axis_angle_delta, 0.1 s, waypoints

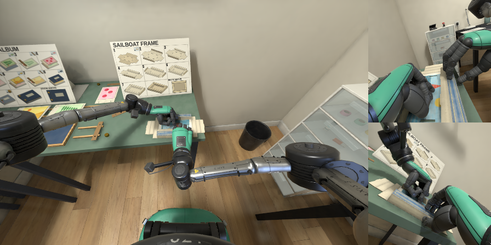R 460 34 30, 62 4 -78, 78 2 63, 15, tips 15 32 124, 21 62 125, 4 62 125, -13 62 121, -28 64 110. L 526 57 11, -27 -47 -84, -36 86 -37, 0, tips 21 -44 80, 17 -50 125, 6 -44 74, -10 -40 66, -23 -39 59. Base. Head 1 41. Camera 151 2 491, 64 1 -77, 1 -100 0

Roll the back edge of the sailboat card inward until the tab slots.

right position: 0.2 -0.1 -0.2; rotation: 0.16 -0.98 -0.07 0.5; gripper: 1.6; thumb: 0.0 0.0 0.0; middle: 0.0 -0.1 0.1; ring: 0.0 0.0 0.0; little: 0.0 0.0 0.0
left position: -0.3 0.1 -2.2; rotation: 0.91 0.40 -0.12 1.7; thumb: 0.0 0.0 0.0; index: -0.1 -0.5 0.1; middle: 0.0 0.0 0.0; ring: 0.0 0.0 0.1; little: 0.0 0.0 0.0
base: 0.0 0.0 0.0
head: 0.8 0.1
